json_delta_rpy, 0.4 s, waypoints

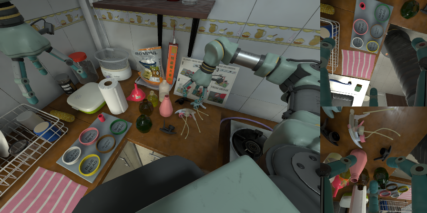R 453 -365 231, 4 23 -97, -60 79 16, 60, tips 0 -43 146, 30 18 146, -30 18 146. L 506 147 442, 0 0 -100, 0 -100 0, 142, tips 0 82 147, 71 -41 147, -71 -41 147. Base. Head -23 49. Camera 98 -32 671, 60 -26 -75, -39 -92 0

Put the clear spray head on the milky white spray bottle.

{"right": {"position": {"x": 24.2, "y": -43.1, "z": -79.3}, "rotation": {"roll": 3.2, "pitch": -4.8, "yaw": 11.7}, "grip": 0.48, "thumb": {"thumb_x": 0.0, "thumb_y": 1.9, "thumb_z": 0.0}, "index": {"index_x": 6.4, "index_y": 3.6, "index_z": 0.9}, "middle": {"middle_x": -6.4, "middle_y": 3.6, "middle_z": 0.9}}, "left": {"position": {"x": 0.1, "y": 0.1, "z": -0.1}}, "base": {"forward": 0.1, "left": 0.0, "turn_left": 0.0}}
